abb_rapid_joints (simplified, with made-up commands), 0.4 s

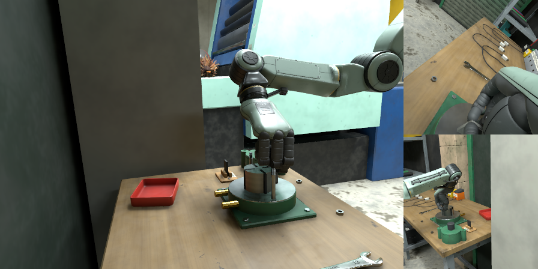R joints 3 35 67 38 -102 -88, 659 95 893, 1 0 -100, -5 100 0, 0, tips 22 44 128, 25 65 130, 8 53 89, -14 49 79. Torso joints 693. Camera 896 643 1110, -14 -97 -21, -99 15 -5
MoveAbsJ [2.6,34.6,66.5,37.8,-101.7,-87.6], v10, fine, tool0;
g_MoveTo 0.0;
Set_thumb [22.1,44.3,128.2];
Set_index [24.9,65.3,130.2];
Set_middle [7.6,52.5,88.6];
Set_ring [-13.6,48.5,79.1];
Set_torso [692.6];

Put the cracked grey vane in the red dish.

MoveAbsJ [2.6,35.5,71.1,38.6,-106.2,-84.1], v100, fine, tool0;
Set_thumb [23.2,50.5,125.1];
Set_index [25.8,59.4,127.2];
Set_middle [8.4,52.5,81.6];
Set_ring [-13.6,48.5,73.2];
